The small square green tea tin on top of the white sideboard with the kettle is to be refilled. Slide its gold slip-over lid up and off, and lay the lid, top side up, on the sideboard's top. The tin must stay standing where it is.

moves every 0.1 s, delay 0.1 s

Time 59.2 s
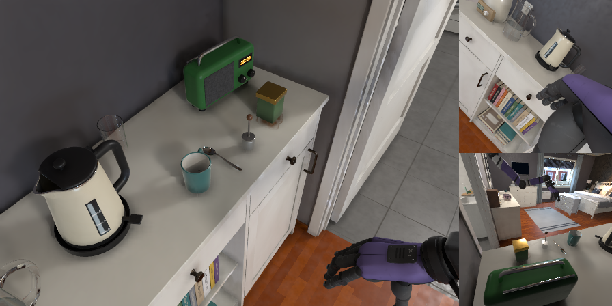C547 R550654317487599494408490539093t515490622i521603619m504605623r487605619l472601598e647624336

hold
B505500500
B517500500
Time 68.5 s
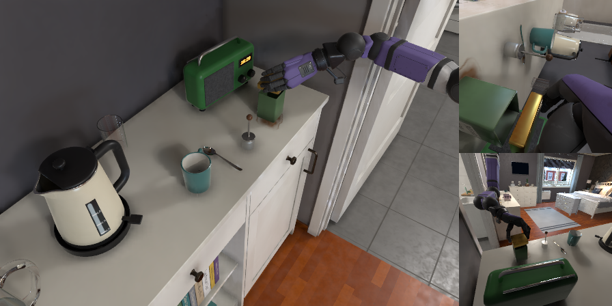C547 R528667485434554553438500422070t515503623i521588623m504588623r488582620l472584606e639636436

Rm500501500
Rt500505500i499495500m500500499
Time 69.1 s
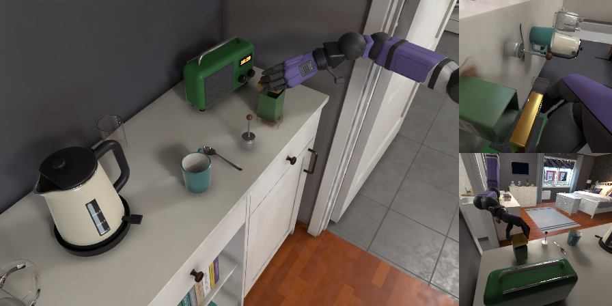C547 R529667486435554554436500423067t515505623i521588623m504587623r488582620l472584606e639636436

R516498513500509500500t500507500i500493501m500499500
R520498517500511500500t500504500i500494501m500501500
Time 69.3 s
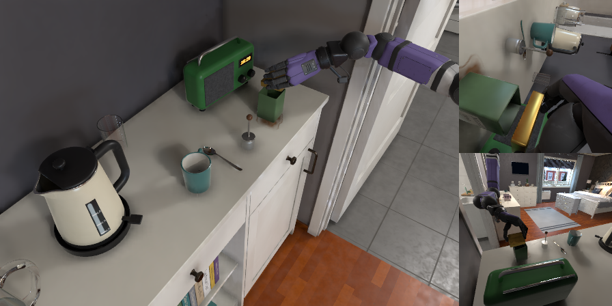C547 R532667489438554557432500426067t515506623i521588622m504587623r488582620l472584606e641637435

R523500520500512500500t500502500i499494501
R528506523500513500500t500502499i499495500m500502500
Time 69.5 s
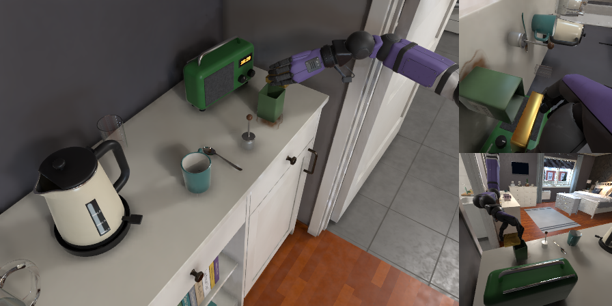C547 R536666492443554561427500432069t515504623i522589623m504587623r488582620l472584606e643639433

R529513525500513500500t500502499m500501500
R527523523500511500500t500502499
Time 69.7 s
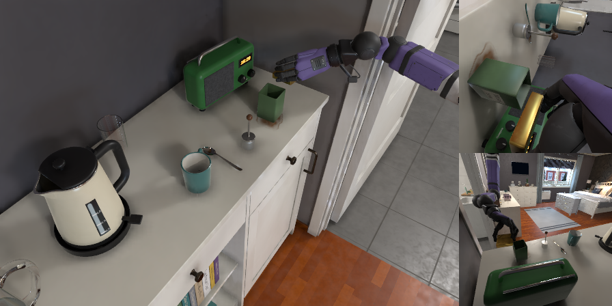C547 R542668497448554566421500439070t515504623i521588623m504588623r488582620l472584606e647641431

R522531519501508500500t500504500i500495500
R516538512501505500500t500509500i500493501m500498500
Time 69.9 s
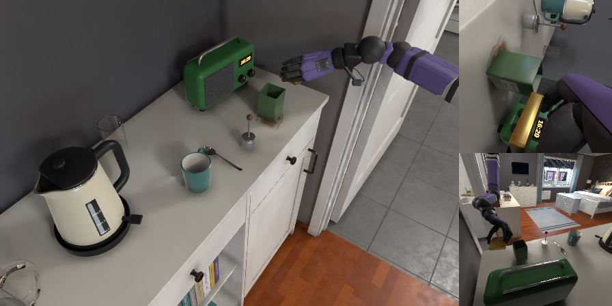C547 R547673502453554570417500444070t515503622i521588623m504588623r488582620l472584606e649643429

R510540508500503500500t500516499i500490500m500496500
R505537504
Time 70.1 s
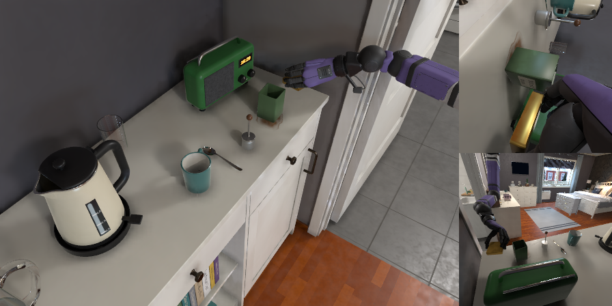C547 R550681505455554571415500447069t515504623i521588623m504588623r488582620l472584606e651644428

R503531502t501510500i500492501m500499500
R501525500t501506500i499493501
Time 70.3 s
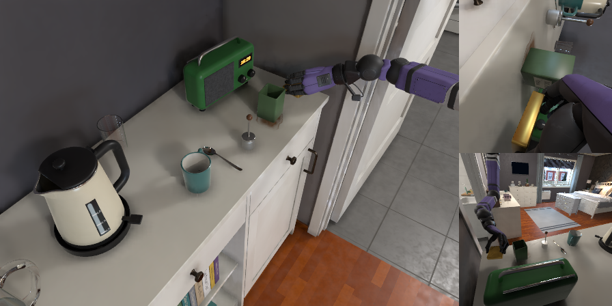C547 R551688505456554572415500448066t515506622i521588623m503586623r488582620l472584606e651644428

R501521500t501503500i499494501m501501500
R500515500t501503499m501502500
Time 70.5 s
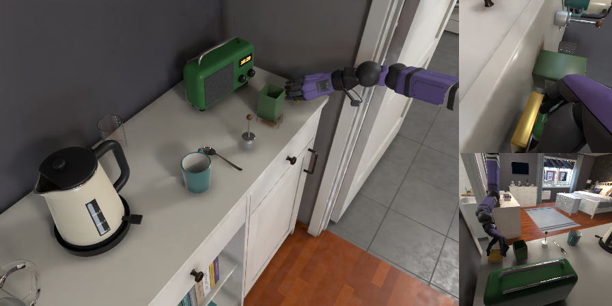C547 R551693506456554572415500448068t515505623i521589623m504586623r488582620l472584606e651643429

R500510499t500502499i500495500
R500504500i500496500m500502500
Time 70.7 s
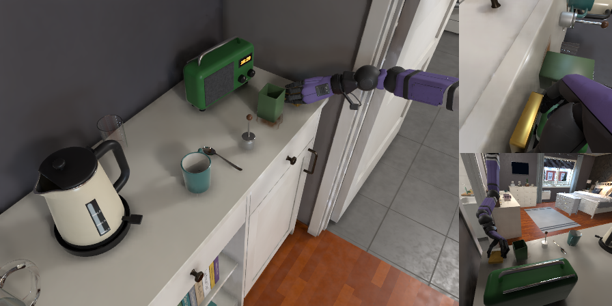C547 R552696505456554572415500448069t515504623i521588623m504588623r488582620l472584606e650643430

hold
Rt501505500i499494501m500498500
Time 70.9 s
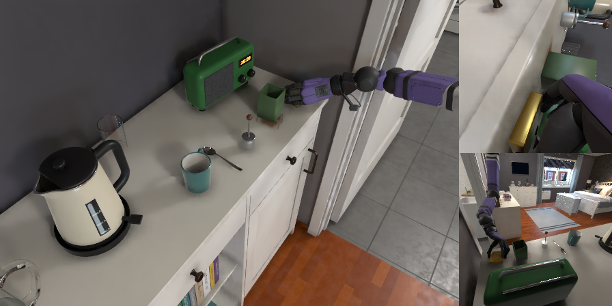C547 R552696505456554572415500448070t515504622i521588623m504589623r488582620l472584606e650643430

hold
Rt501505500m500497500
